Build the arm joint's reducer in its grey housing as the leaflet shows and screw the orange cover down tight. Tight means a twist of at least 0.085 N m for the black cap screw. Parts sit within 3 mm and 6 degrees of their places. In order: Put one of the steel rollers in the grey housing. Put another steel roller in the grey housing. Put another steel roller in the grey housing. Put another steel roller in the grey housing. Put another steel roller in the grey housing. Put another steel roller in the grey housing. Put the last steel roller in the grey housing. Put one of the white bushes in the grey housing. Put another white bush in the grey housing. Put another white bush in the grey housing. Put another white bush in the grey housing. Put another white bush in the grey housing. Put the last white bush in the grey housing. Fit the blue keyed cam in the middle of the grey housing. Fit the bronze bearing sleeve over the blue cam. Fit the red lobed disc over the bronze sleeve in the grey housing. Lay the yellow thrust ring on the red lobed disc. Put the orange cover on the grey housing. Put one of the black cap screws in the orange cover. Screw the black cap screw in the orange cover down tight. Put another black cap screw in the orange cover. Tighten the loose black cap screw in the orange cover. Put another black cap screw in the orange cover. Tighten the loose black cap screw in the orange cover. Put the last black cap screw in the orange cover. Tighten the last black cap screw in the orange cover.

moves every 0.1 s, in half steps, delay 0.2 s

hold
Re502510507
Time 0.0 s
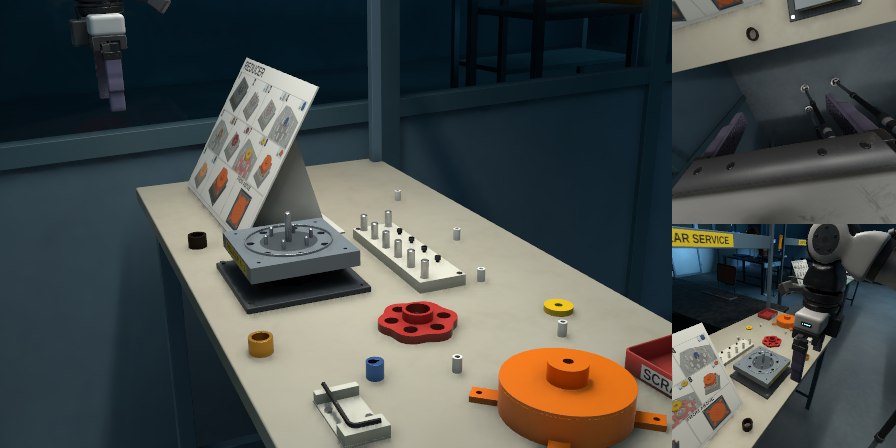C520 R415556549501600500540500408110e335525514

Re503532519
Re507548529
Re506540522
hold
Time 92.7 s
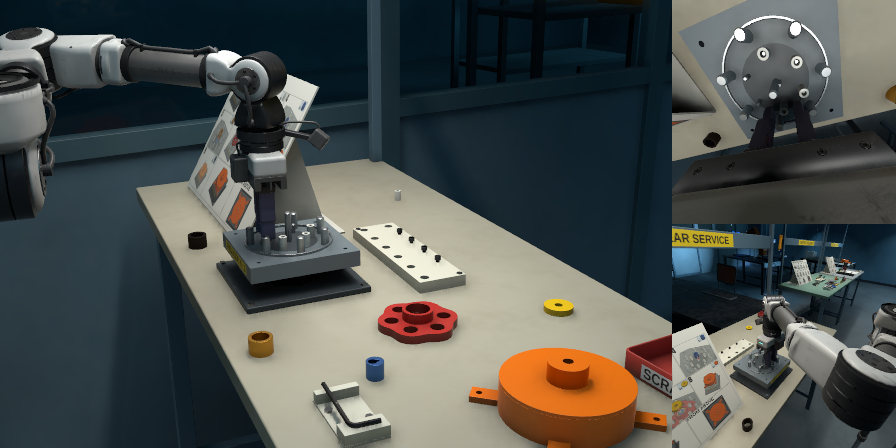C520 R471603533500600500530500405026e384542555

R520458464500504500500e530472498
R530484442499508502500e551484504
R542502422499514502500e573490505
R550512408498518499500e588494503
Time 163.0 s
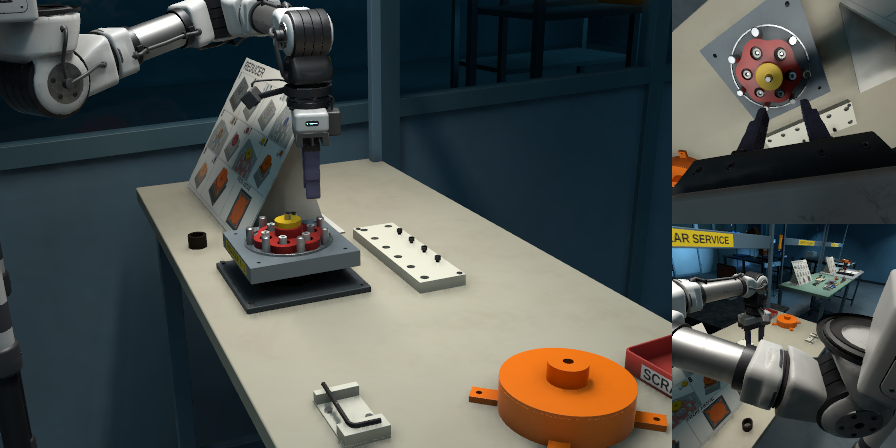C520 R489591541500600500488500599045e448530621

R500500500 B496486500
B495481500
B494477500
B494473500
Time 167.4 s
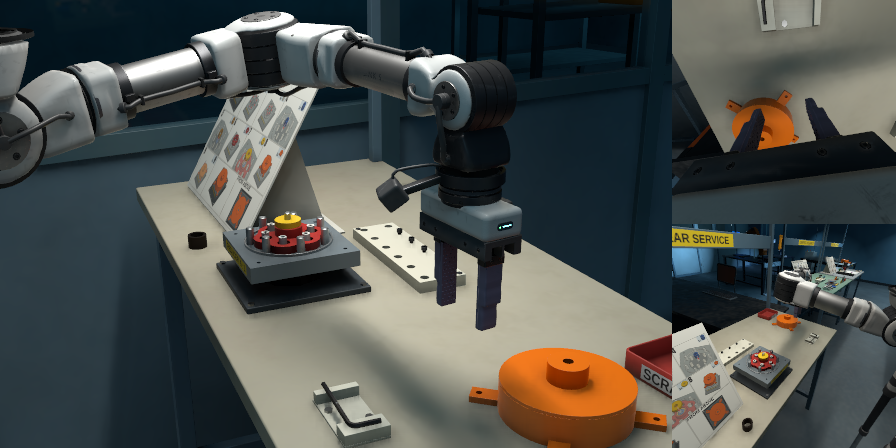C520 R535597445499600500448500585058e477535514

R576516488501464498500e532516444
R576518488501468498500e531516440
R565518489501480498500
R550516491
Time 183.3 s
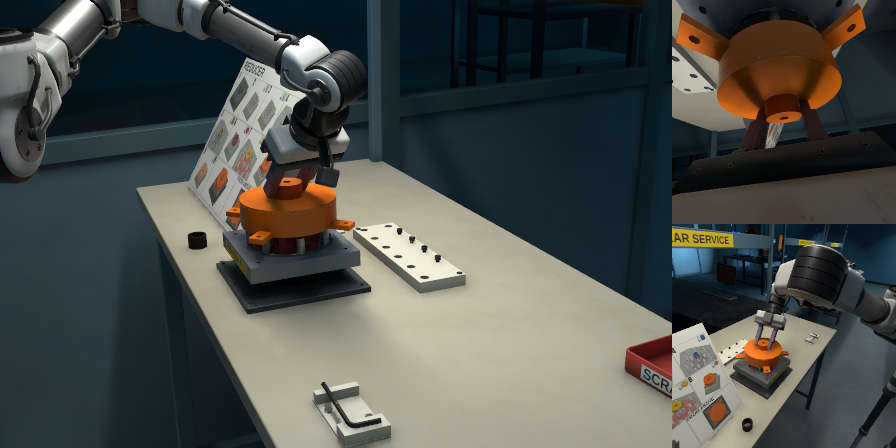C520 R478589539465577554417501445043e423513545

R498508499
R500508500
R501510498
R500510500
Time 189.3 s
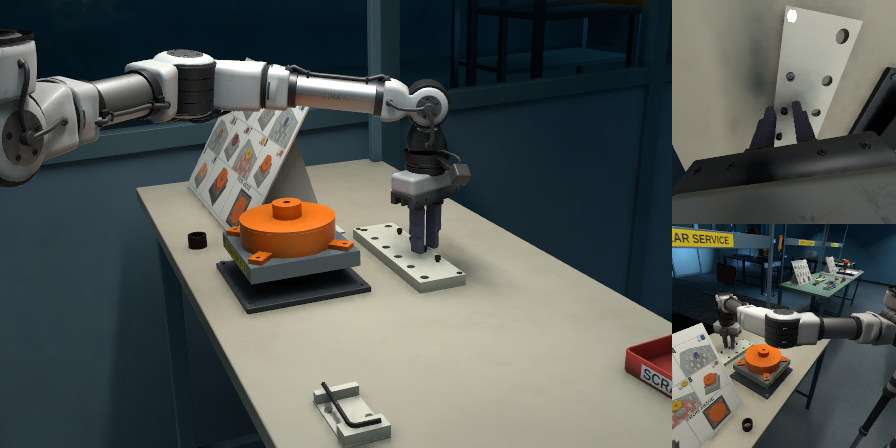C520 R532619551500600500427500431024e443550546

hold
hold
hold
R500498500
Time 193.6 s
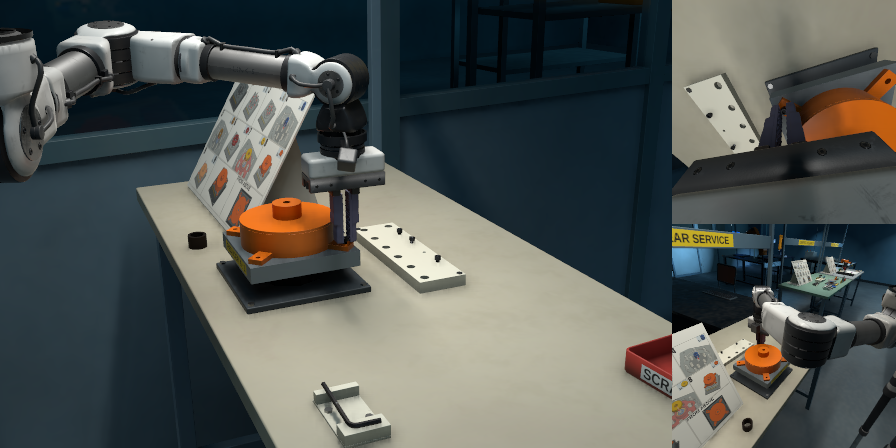C520 R501605527501600500402501478008e414539553

R500504500500608500500e500502500
R500504500500608500500
R500504500500608500500
R500504500500608500500e502510501
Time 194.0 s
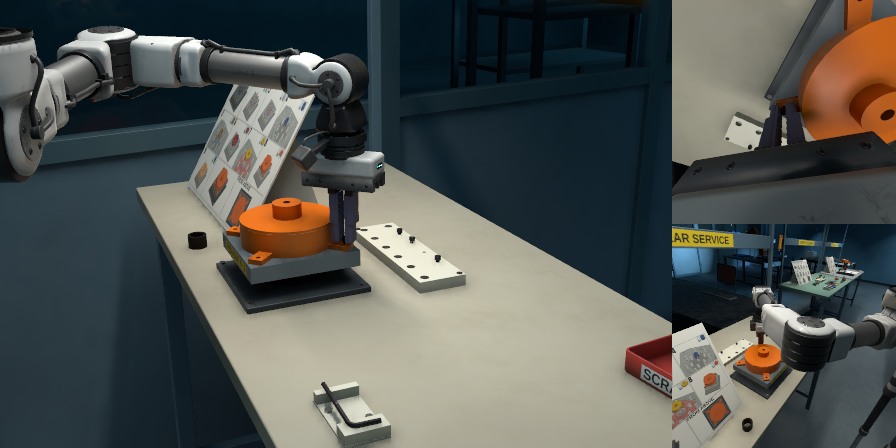C520 R501605527501600500413501550008e414541554

R502504501500608500500
R502504499500600500510e504502499
R502504499500566500505
hold
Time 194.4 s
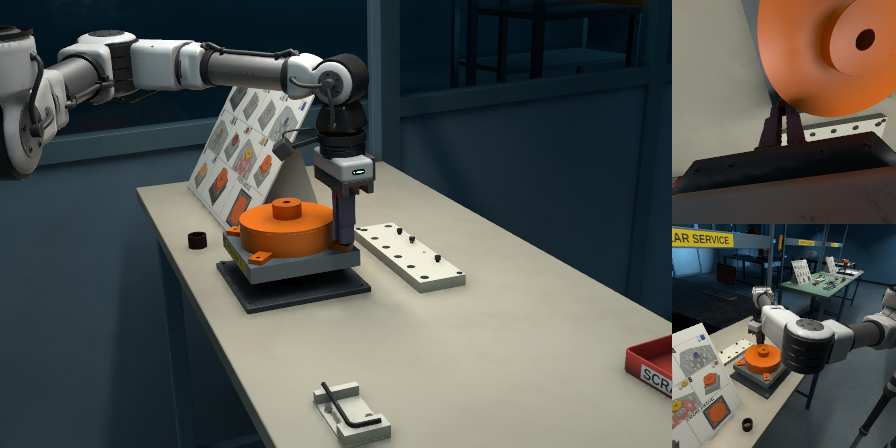C520 R500605527501600500469500595008e414543554

hold
hold
hold
R499500502500494500500
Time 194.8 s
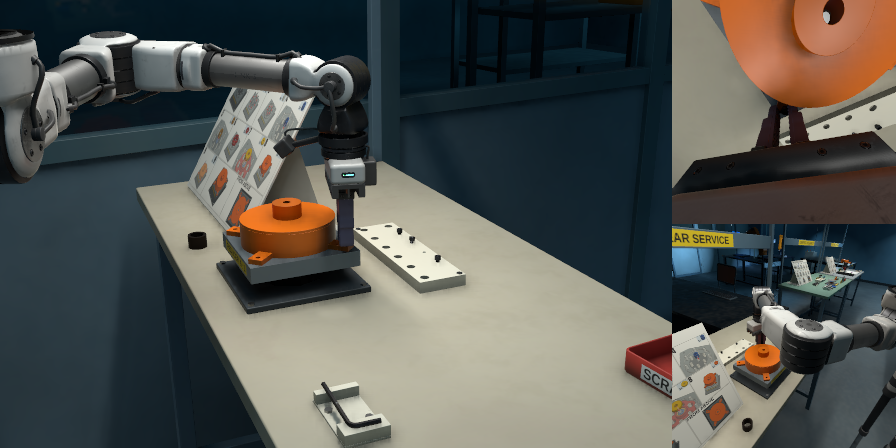C520 R501606527501600500489500599013e414543554

R500500500500456500500
R500500500500414500500e500496500
R500500500500390500500
R500500500500384500500e502490499
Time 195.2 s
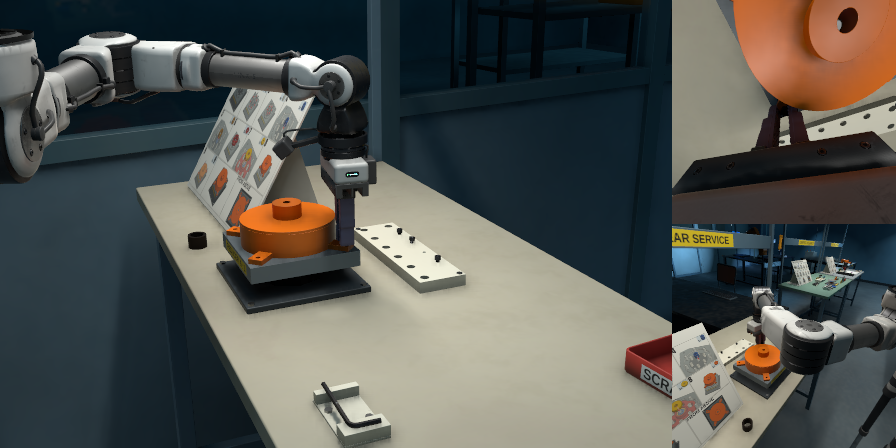C520 R501606527501600500470500595013e414543554

R500502500500384500500
R500500500500384500500e502490499
R498500499500384500500
R498500499500384500500e498488499
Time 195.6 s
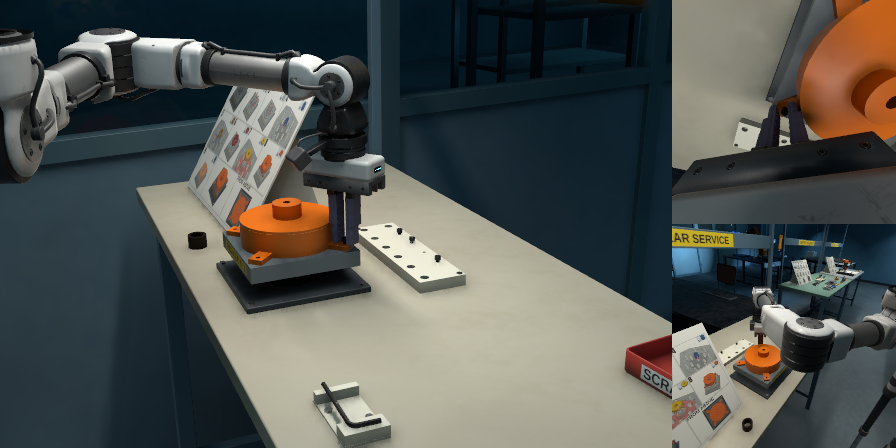C520 R501606527501600500411501545013e414542554

R500502500500384500500
R499500502500384500500e505488497
R500500500500384500500
R500500500500384500500e498488499
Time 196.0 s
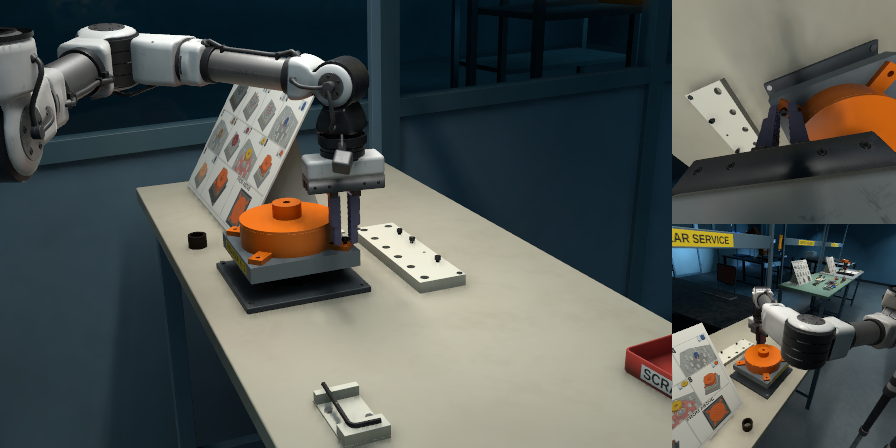C520 R501606527501600500406501467013e414540554

R500500500500384500500
R500500500500386500500e502488499
R500500500500386500500
R500500500500384500500e501486498
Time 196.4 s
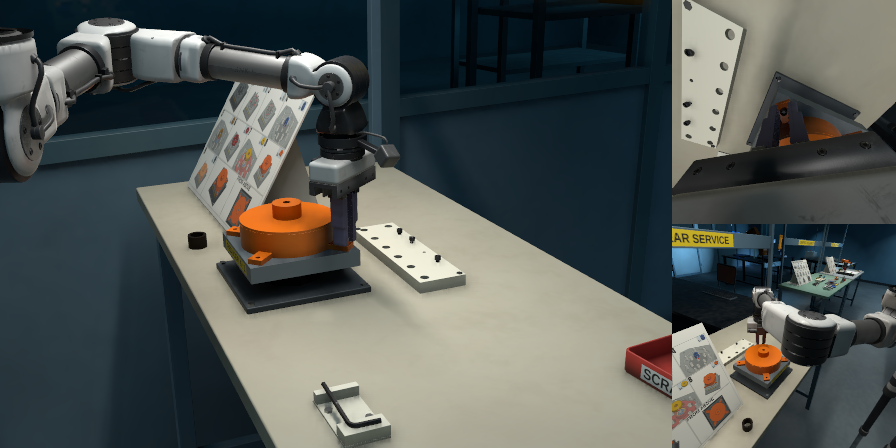C520 R501606527501600500459501409013e414538553

R500502500498384499500
R500500500498384499500e501488498
R500500500500384500500
R500500500500384500500e503482497
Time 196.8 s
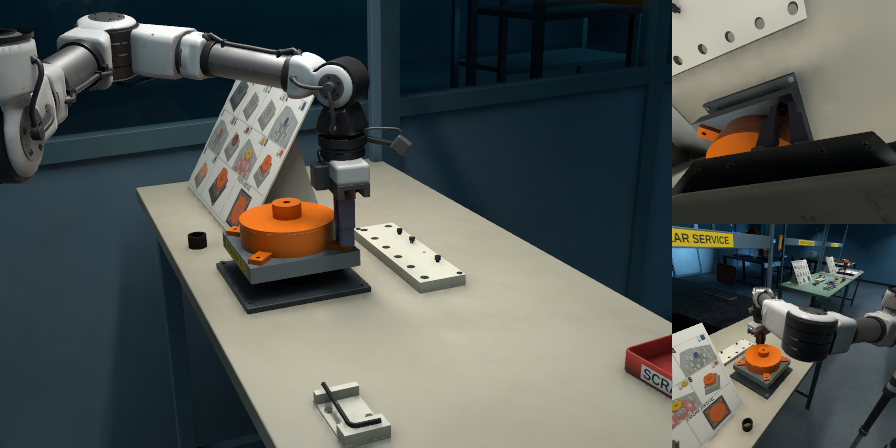C520 R501606527501600500537500407013e414536553

R500502500500384500500
R500500500500384500500e503484497
R500500500500384500500
R500500500500392500500e499482498
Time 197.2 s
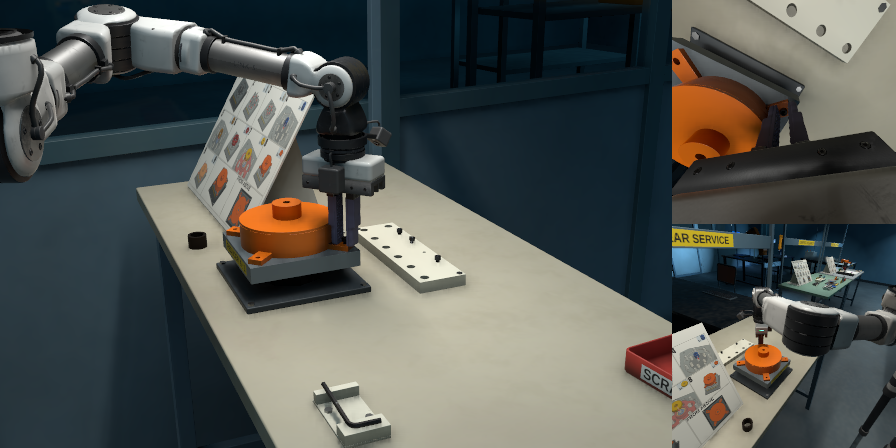C520 R501606527501600500593499462013e415534553

R500500500500430500500
R500500500500470500500
hold
hold
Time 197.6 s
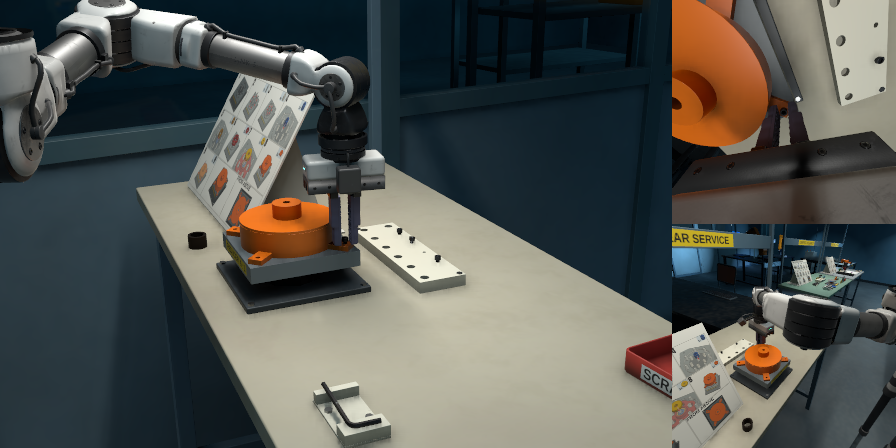C520 R501606527500600500597500522013e415531552

hold
R500500500500500500487
hold
hold
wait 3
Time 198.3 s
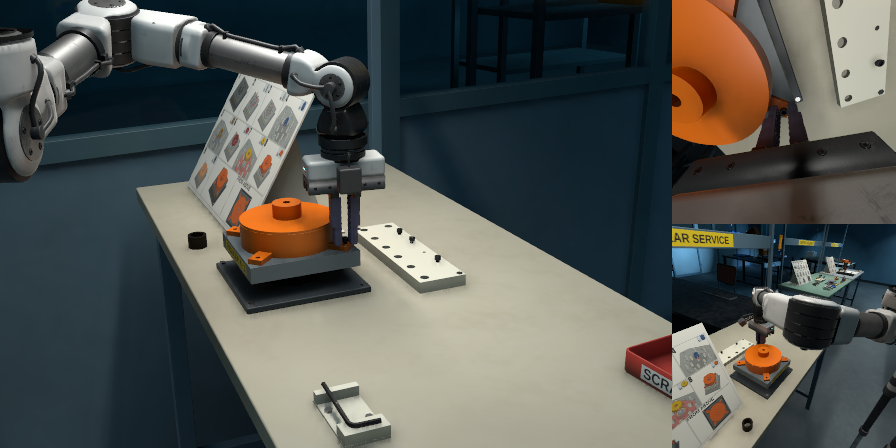C520 R501606527501600500597499523009e415531552

R500500500500524500500
R500500500500568500500
R500500500500602500500e497514503
R500500500500614500500
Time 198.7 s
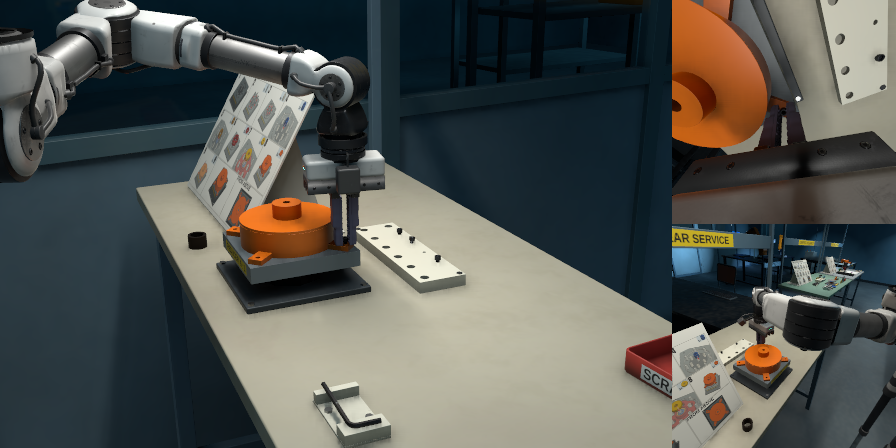C520 R501606527501600500600499504009e415532552

R500500500500616500500e495510503
R500500500500616500500
R500500500500616500500e502510501
R502498501500614500500
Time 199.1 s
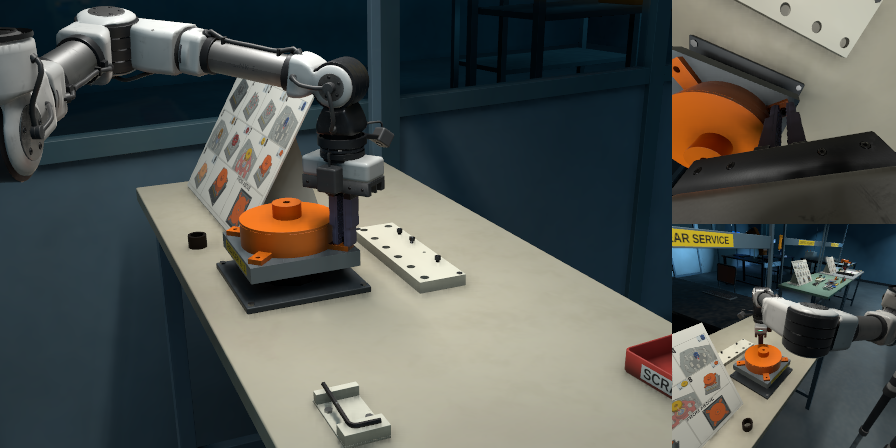C520 R500606527501600500579499439009e415534553

R502498501500616500500e499510502
R502498499500616500500
R502498499500616500500e502506501
R502498499500616500500
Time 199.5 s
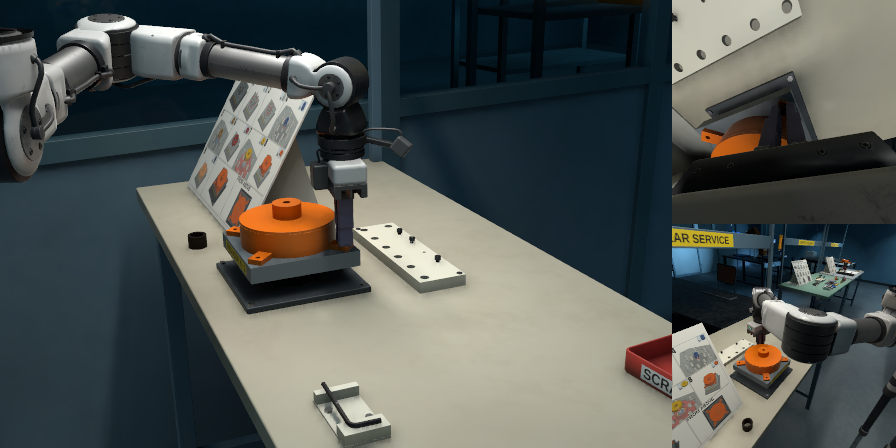C520 R500606527501600500511500401009e414537553

R502498499500616500500e502508501
R502498499500616500500
R501498498500616500500e498506501
R501500498500616500500
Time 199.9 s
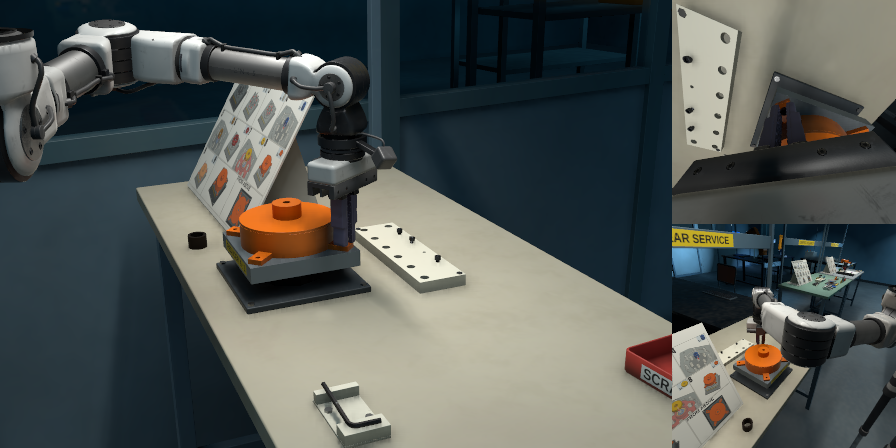C520 R500606528500600500436500423009e414539553

R501500498500616500500e500502500
R501498496500616500500
R501500498500616500500e500504500
R501500498500616500500
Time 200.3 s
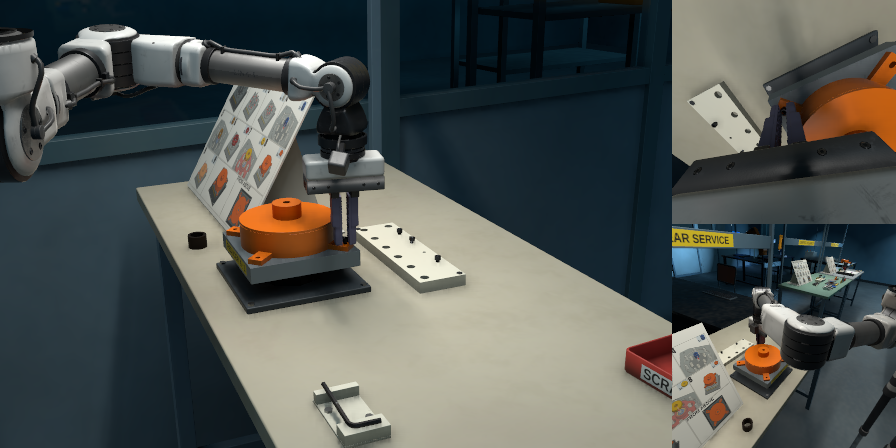C520 R501606528501600500400501493009e414541554

R501500498500616500500e498506501
R501500498500616500500
R499500498499616502500e498504501
R499498498499616502500
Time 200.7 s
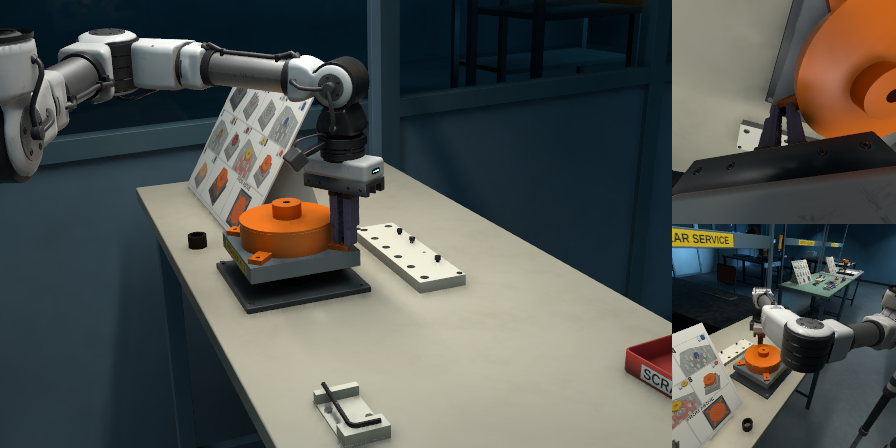C520 R501606528501600500426500567009e414542554

R499500498499592502510
R499500498500550500504
hold
hold
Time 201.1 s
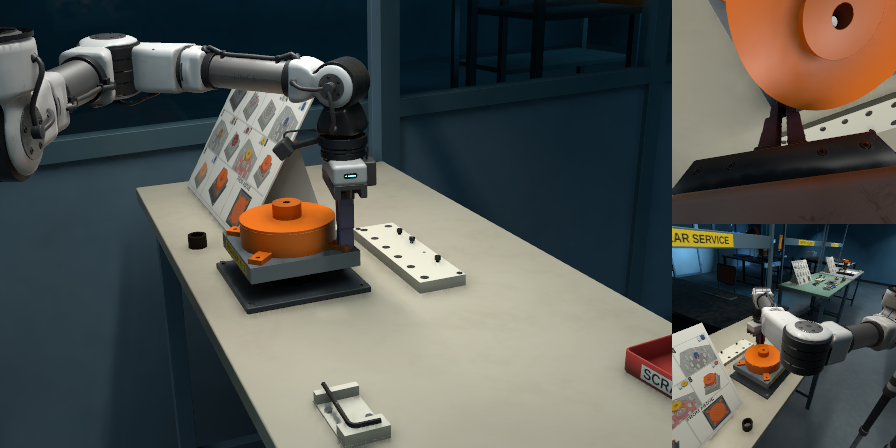C520 R501606527501600500487500599009e414544554

hold
hold
R500500500500474500500e502488499
R500500500500432500500
R500500500500400500500
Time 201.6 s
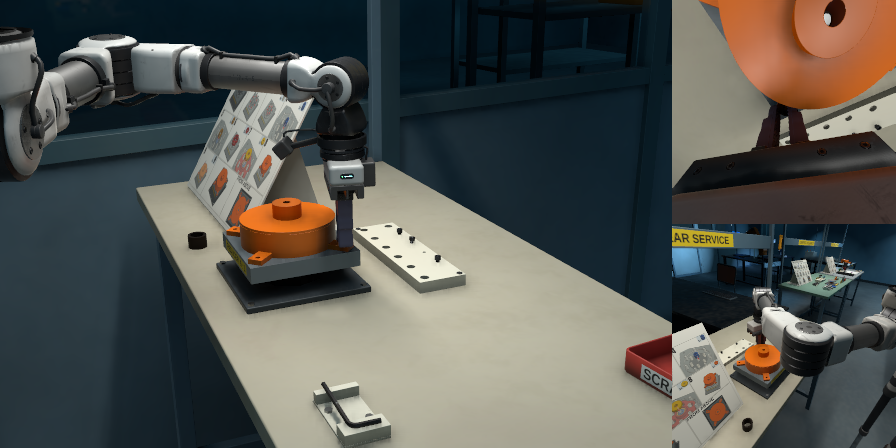C520 R501606527501600500489500599013e414544554

R500500500498386499500e500498500
R500500500498384499500
R500500500500384500500e502488499
R500500500500384500500
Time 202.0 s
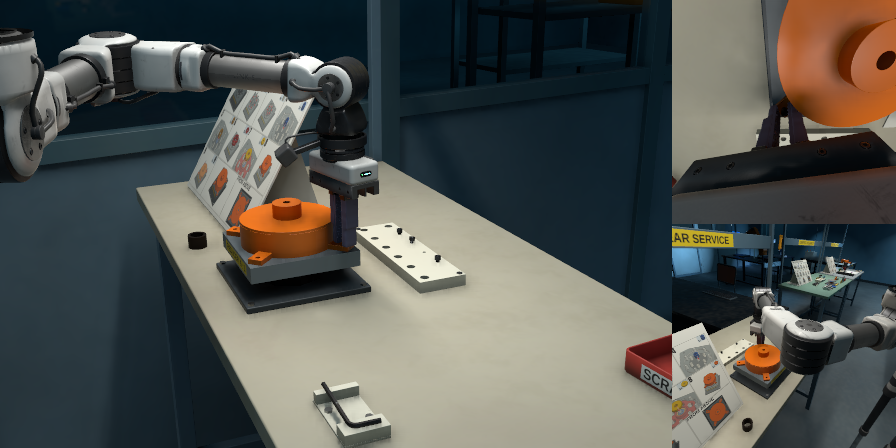C520 R501606527501600500436501576013e414543554

R500500500500384500500e502490499
R500500500500384500500
R500500500500384500500e502488499
R500500500500384500500
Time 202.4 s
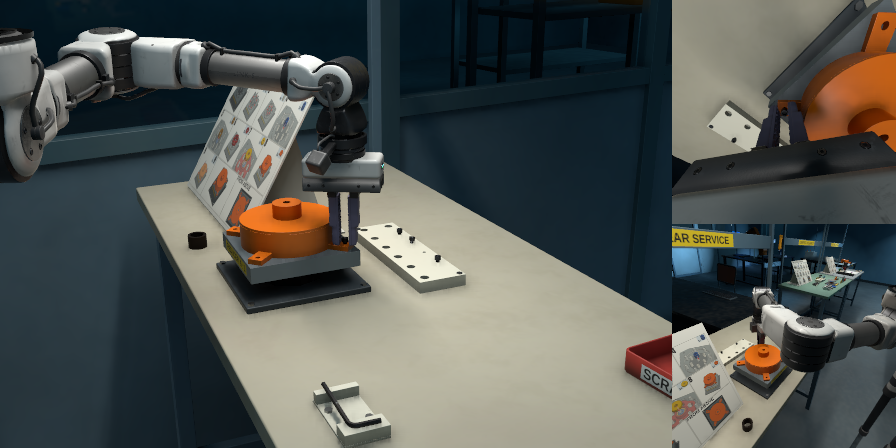C520 R501606527501600500400501506013e414541554

R500500500500384500500e498488499
R500500500498384499500
R500500500500384500500e498488499
R500500500500384500500
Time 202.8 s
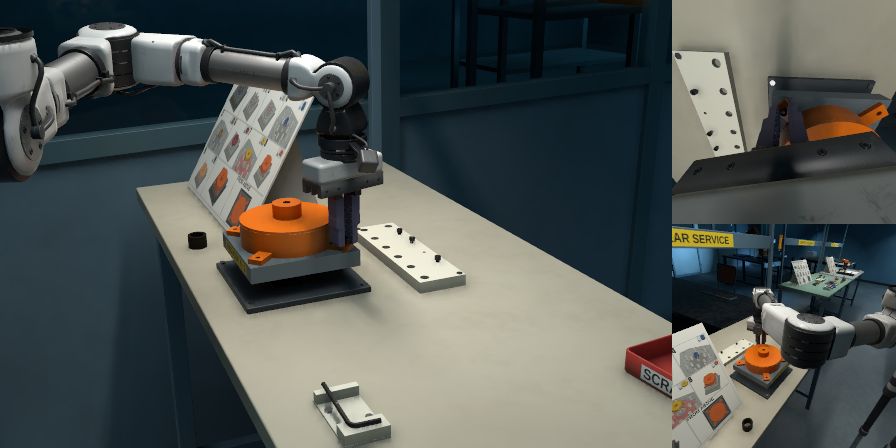C520 R501606527501600500427501432013e414540553

R500500500500386500500e501484498
R500500500498386499500
R500500500500384500500e501486498
R500500500500384500500
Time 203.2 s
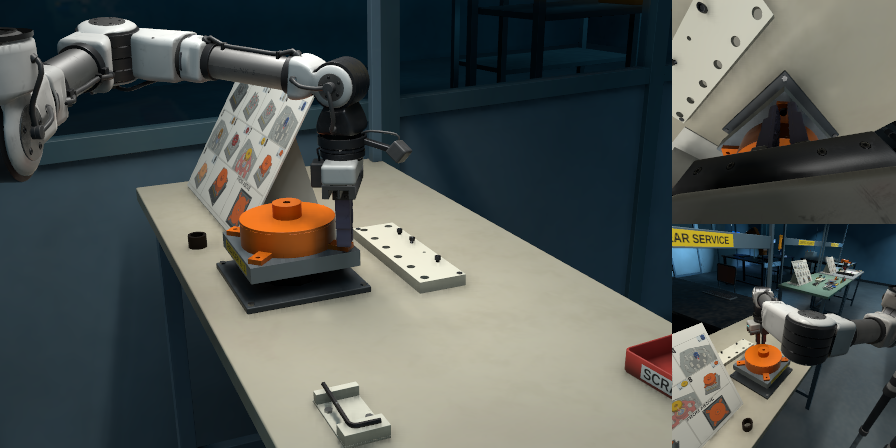C520 R501606527501600500498500400012e414538553

R500500500500384500500e501486498
R500500500498384499500
R500500500500384500500e503482497
R500500500500384500500
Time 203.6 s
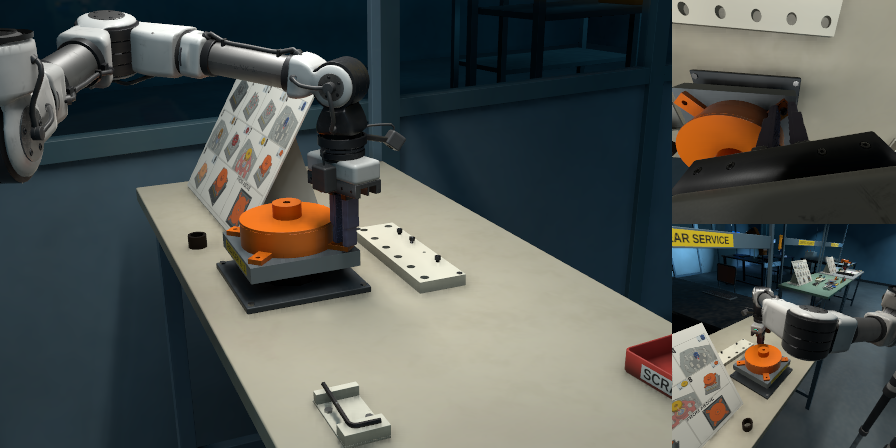C520 R501606527501600500577499437013e415535553

R500500500500384500500e505480495
R500500500500408500500
R500500500500452500500
R500500500500486500500
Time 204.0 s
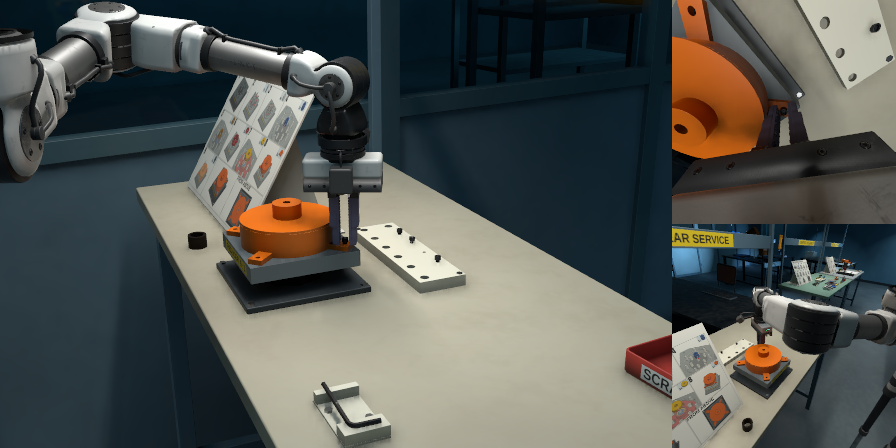C520 R501606527501600500600499502013e415532552

hold
hold
R499500502
R499498504500500500487
hold
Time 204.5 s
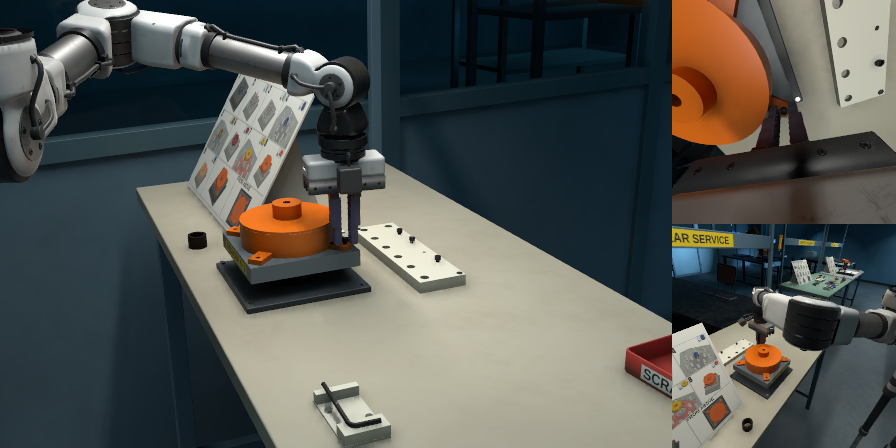C520 R501606527501600500597499523013e415531552

hold
hold
hold
hold
hold
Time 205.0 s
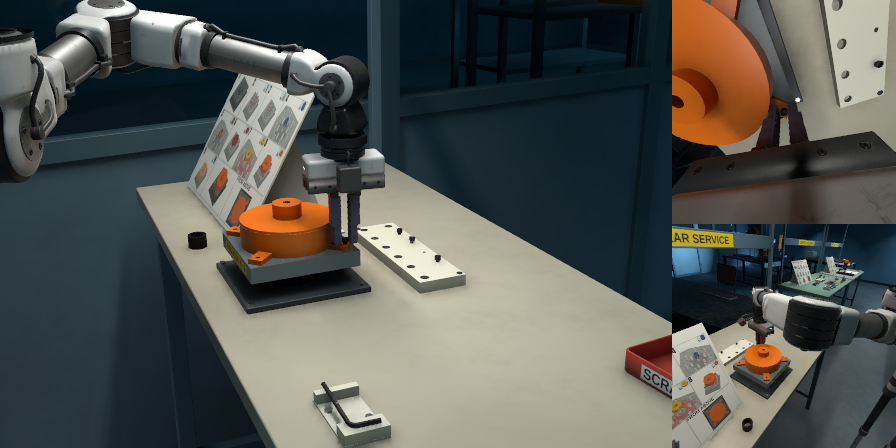C520 R501606528501600500597499524012e415531552

hold
R500500500500508500500
R500500500500544500500
R500500500500586500500e497514503
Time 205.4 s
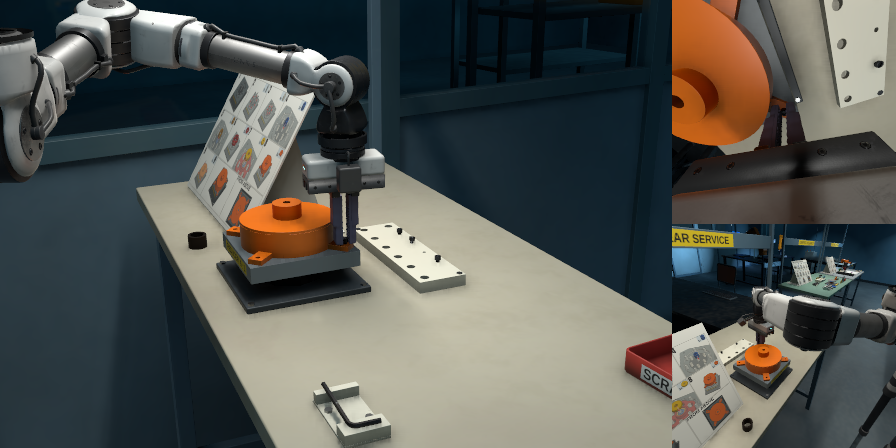C520 R501606528501600500597499523008e415531552

R500500500500610500500e499512502
R500500500500616500500
R500500500500616500500e499512502
R500500500500616500500
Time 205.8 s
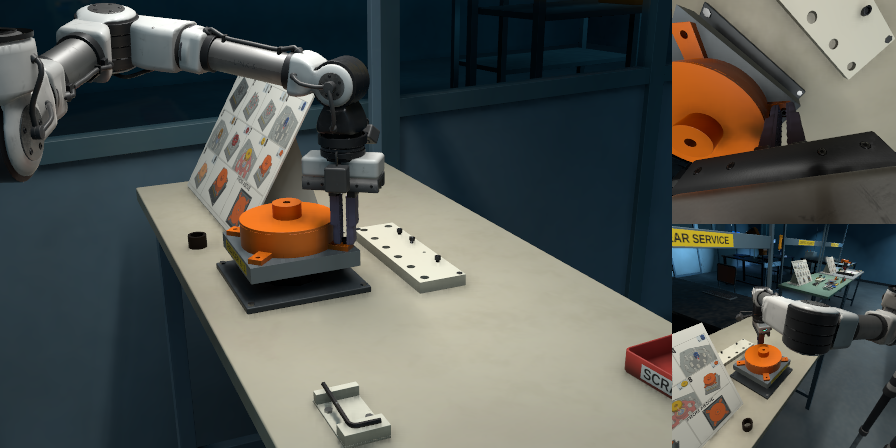C520 R501606528501600500594499465008e415533553

R498500499500616500500e502510501
R498500499500616500500
R498500501500616500500e498508501
R498500501502614501500
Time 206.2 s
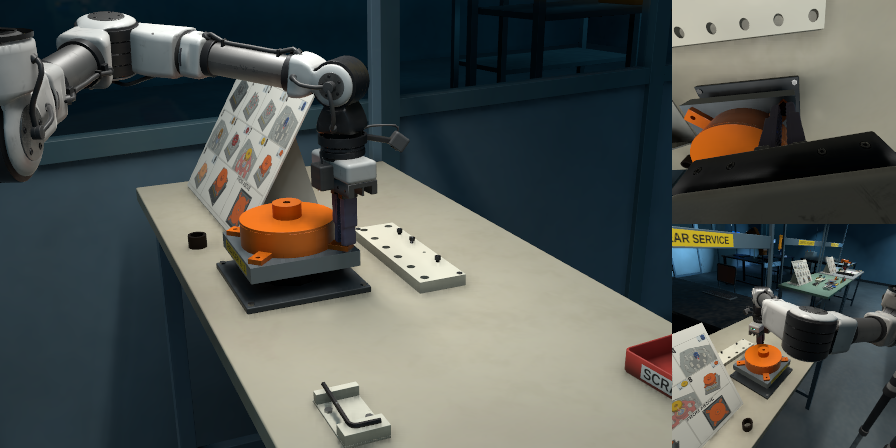C520 R501606527501600500540499408008e414536553

R498500501502614501500e502508501
R499500502502616501500
R499500502502616501500e498506501
R499500502502616501500
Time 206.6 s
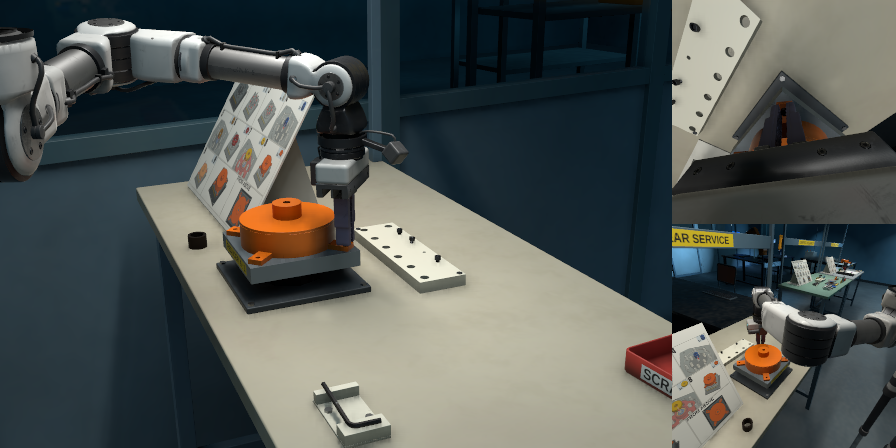C520 R501606527501600500453500412008e414539554

R499500502502616501500e500502500
R499500502502616501500
R499500504502616501500e500502500
R499500504500616500500
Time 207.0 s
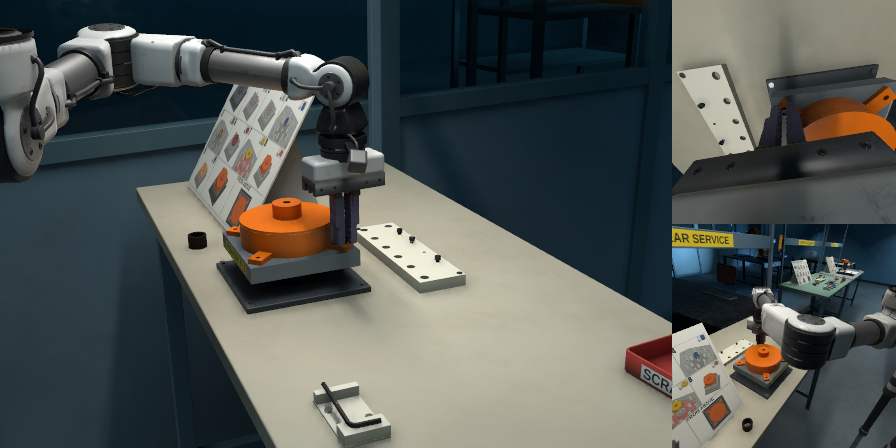C520 R501606527501600500404501473008e414541554

R499500504500616500500e500502500
R501500502502614501500
R501500502502614499500
R501500502501616498500e500506500
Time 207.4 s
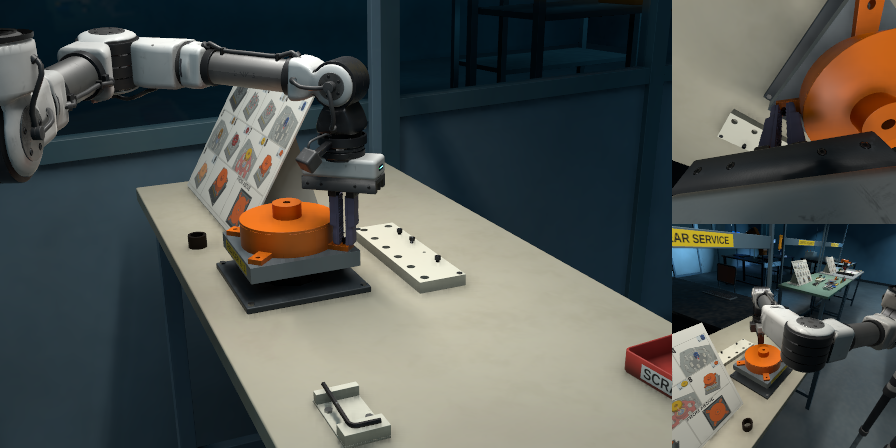C520 R500606527500600499409501542008e414542554

R501498502500616500500
R501498502500608500510
R501498502501572498505e500504500
R501498502501530498500
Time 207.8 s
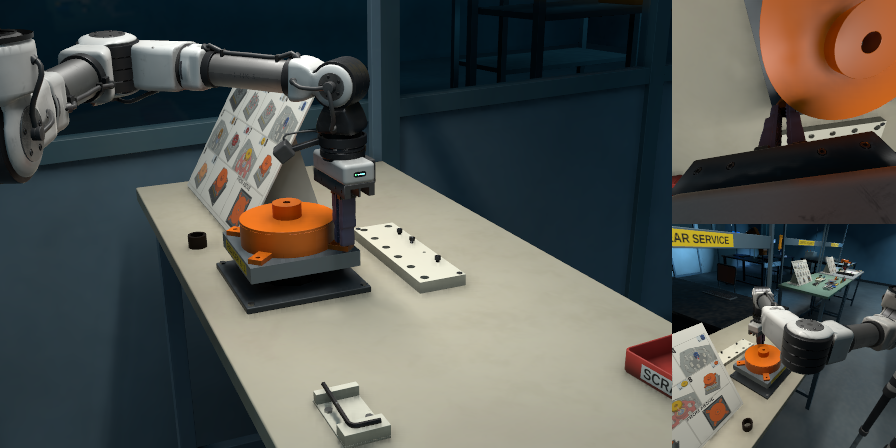C520 R500606527500600500467500594008e414543554

hold
hold
hold
R501500498500492500500
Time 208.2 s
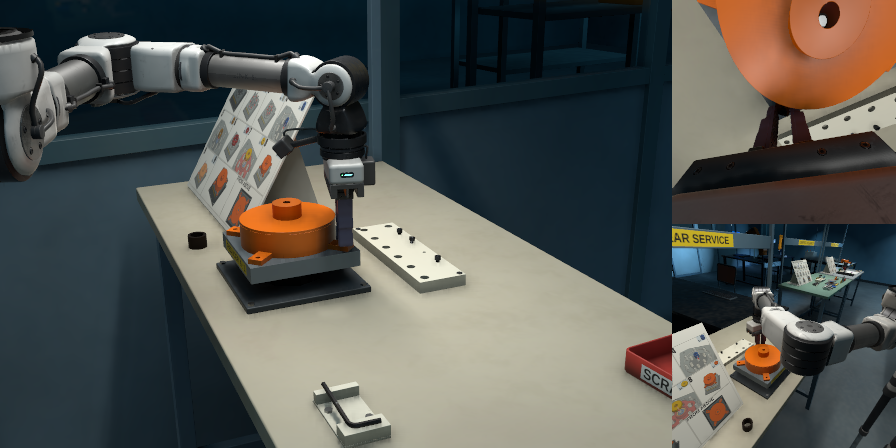C520 R500606528501600500489500599013e414543554

R501500498500456500500
R500500500500414500500e500496500
R500500500500390500500e502490499
R500500500500384500500
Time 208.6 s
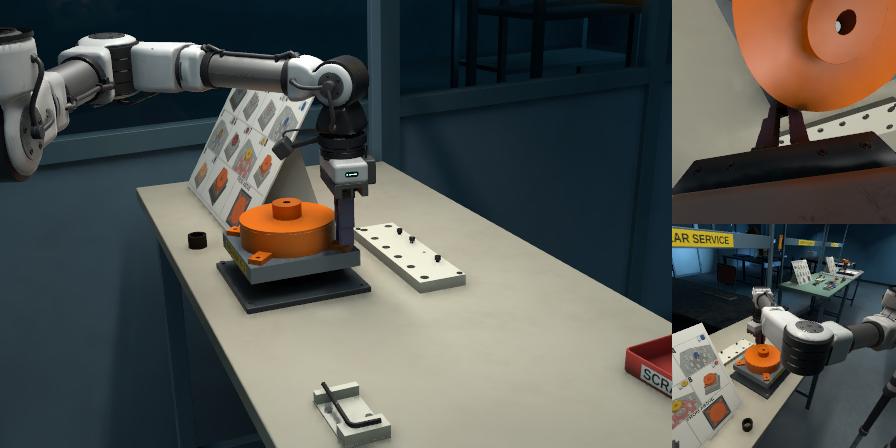C520 R501606528501600500461500592013e414543554

R498502499500384500500e502494499
R500500500500384500500
R500500500500384500500e500492500
R500500500500384500500e502490499
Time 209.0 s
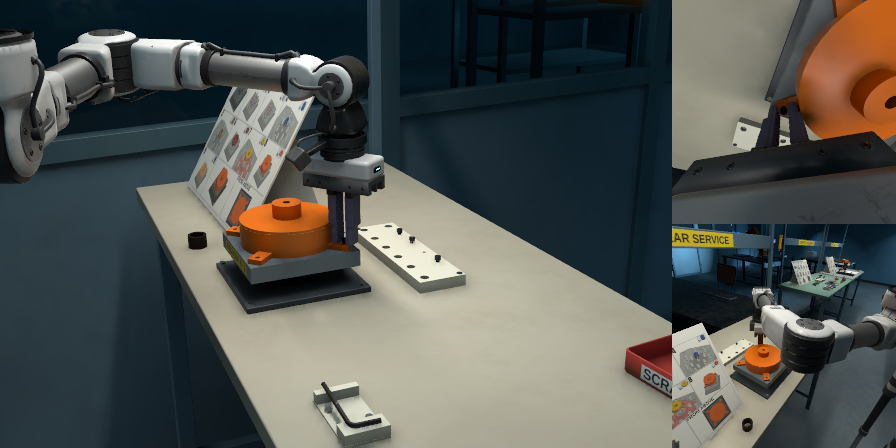C520 R501606528501600500411501545013e414542554

R500500500500384500500
R500500500500384500500e502492499
R500500500500384500500
R500500500500384500500e502488499
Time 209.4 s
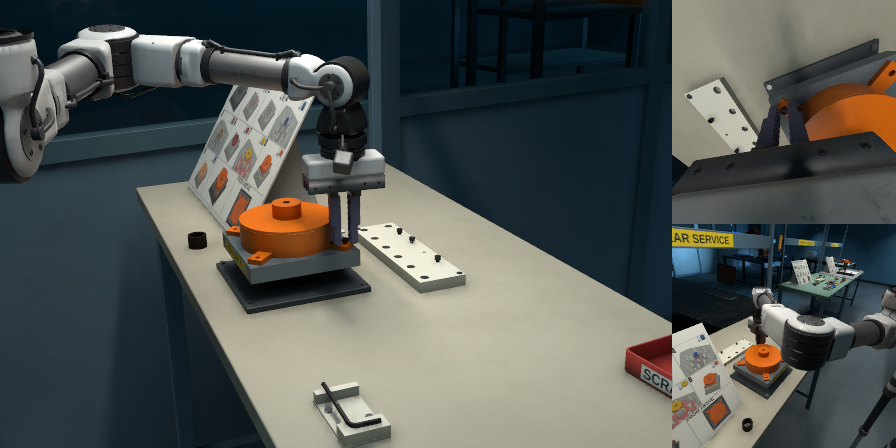C520 R501606528501600500410501457013e414540554

R500500500500384500500
R500498500500384500500e501484498
R500500500500384500500
R500500500500384500500e498490499
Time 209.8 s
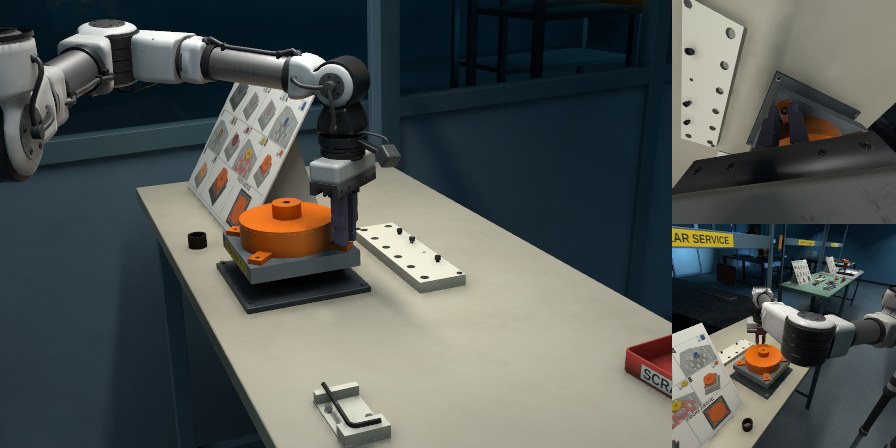C520 R501606528500600500469500405013e414538553

R500502500500384500500e498490499
R500500500500384500500
R500500500500384500500e501486498
R500498500501384498500
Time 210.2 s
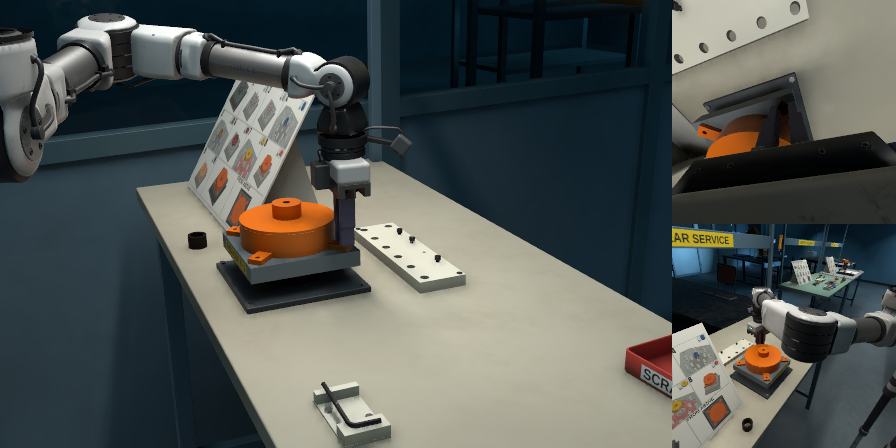C520 R501606528500600500538500407013e414537553

R500500500500384500500e496484499
R500500500498384499500
R500500500500384500500e503484497
R499500502500392500500
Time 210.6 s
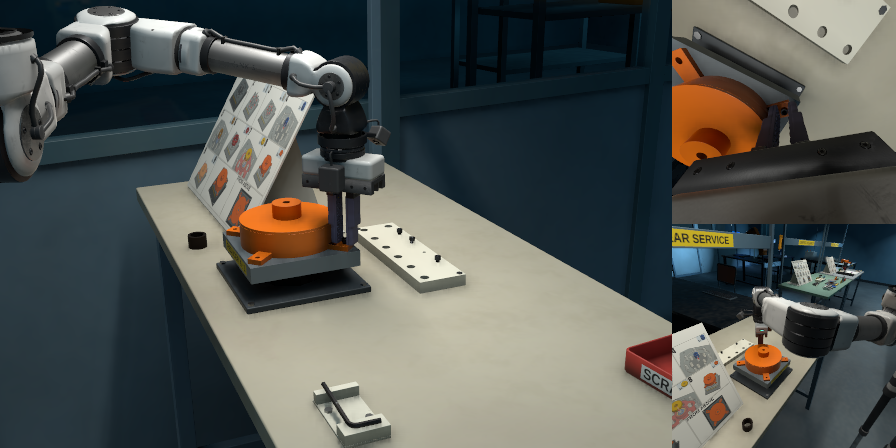C520 R501606527501600500593499463013e415534553

R500500500500430500500
hold
hold
R500500500500500500500
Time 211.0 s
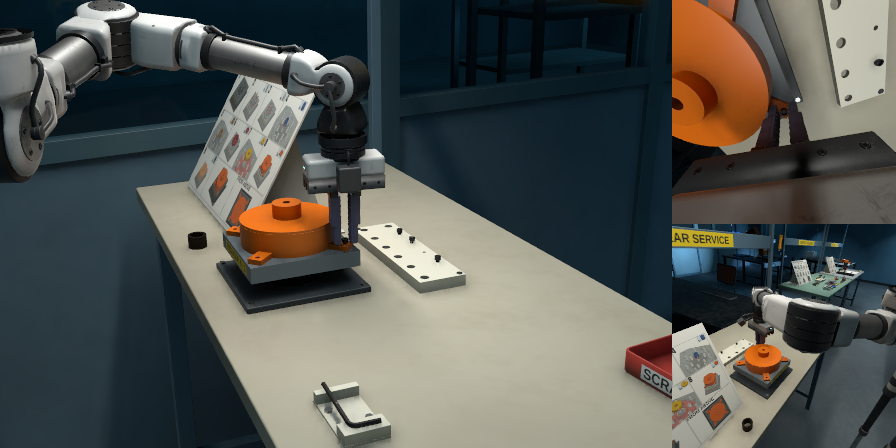C520 R501606528500600500597500523013e415532552

hold
hold
R500500500500500500487
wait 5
R500500500500524500500e498494499
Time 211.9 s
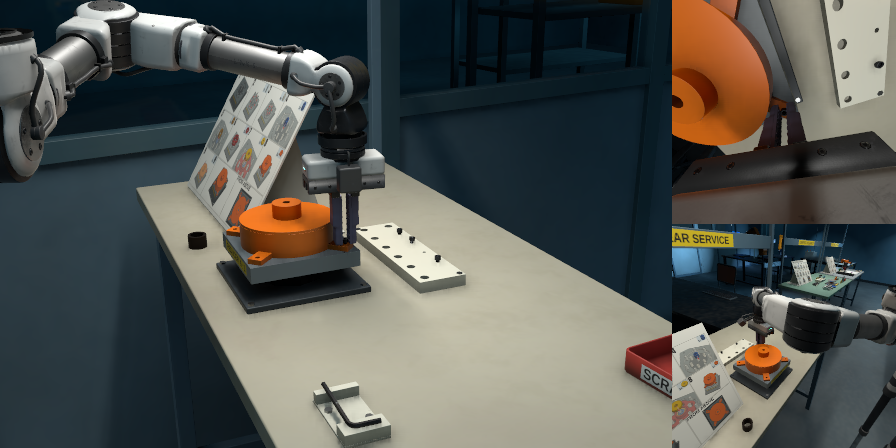C520 R501606528501600500597499524009e415532552

R500500500500566500500
R500500500500600500500
R500500500500614500500e497516503
R500500500500616500500
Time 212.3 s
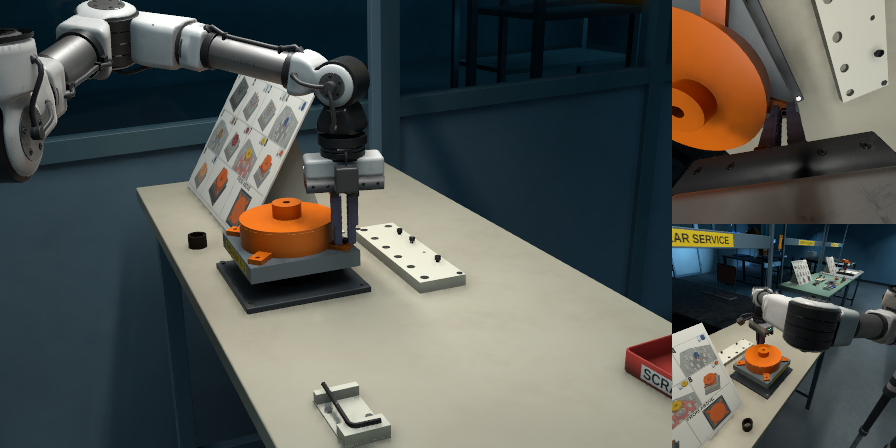C520 R501606528501600500600499505009e415532552

R500500500500616500500e499512502
R498500499500616500500
R498500499500616500500e498508501
R498500499500616500500
